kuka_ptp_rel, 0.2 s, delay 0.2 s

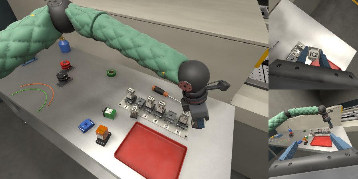R joints 28 31 5 137 -89 70 -8, 591 -187 265, 38 92 -9, 92 -39 -2, 110. L joints 114 33 -114 89 -83 59 32, 942 124 146, 38 -15 -91, -38 -93 0, 34. Torso joints 533. Camera 630 -95 564, 20 70 -68, 97 -25 2

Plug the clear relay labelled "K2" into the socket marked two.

R: PTP_REL {A1 -0.05, A2 -0.03, A3 -0.01, A4 -0.03, A5 0.01, A6 -0.01, A7 -0.08}
L: PTP_REL {A1 2.86, A2 2.77, A3 -2.95, A4 4.16, A5 -2.37, A6 2.38, A7 12.05}
L: GRIP(0.0)
